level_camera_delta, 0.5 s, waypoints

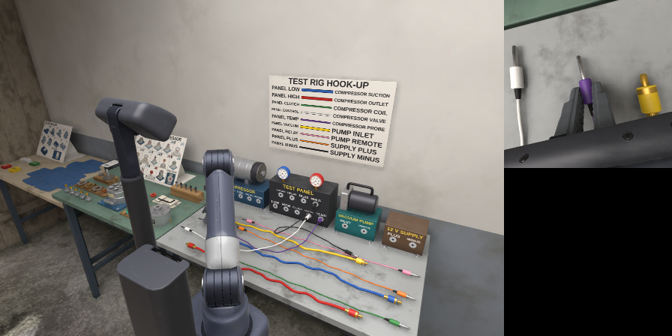R -234 802 1209, -45 87 23, 45 0 89, 13. Base. Camera 1643, -1 41 91, 100 3 0

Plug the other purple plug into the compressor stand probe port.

R529453502500535500487 B500499500
